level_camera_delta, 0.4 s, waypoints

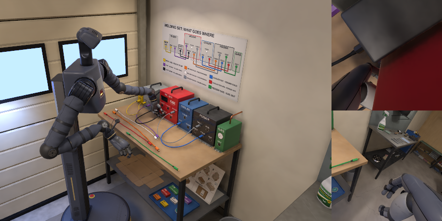R -210 953 1332, 16 98 10, 86 -9 -50, 23, tips 15 28 124, 24 66 126, 6 66 125, -10 41 66, -22 39 60. L 0 1072 2108, 65 52 -55, 32 -85 -43, 26, tips 15 -26 124, 23 -67 125, 7 -67 125, -10 -42 58, -22 -40 52. Base. Camera 1938, 1 44 90, 100 -3 0

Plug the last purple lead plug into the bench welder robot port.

R500500500500500500501t500500500i500500500m500500500r500500499l500500500 L498498501500500500501t500501500i500500500m499499500r500500507l501501507 B500500500
